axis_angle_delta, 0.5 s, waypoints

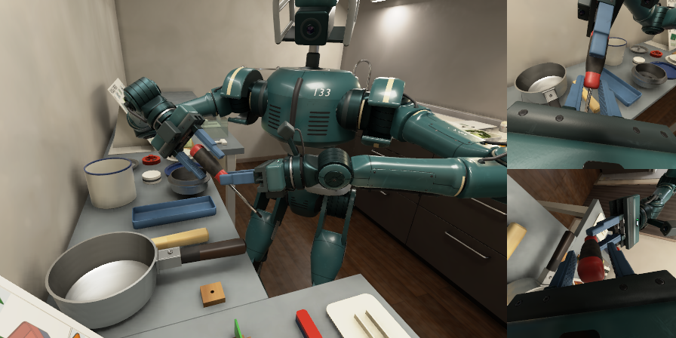R 429 -79 1055, -1 81 -59, -30 56 77, 52. L 422 -33 1032, 24 -94 -23, -95 -18 -23, 25. Base. Camera 859 244 1280, -82 -41 -40, -47 88 3

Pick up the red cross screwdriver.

right position: 0.0 0.0 0.0; gripper: 1.0
left position: 0.0 0.0 0.0; gripper: 0.0
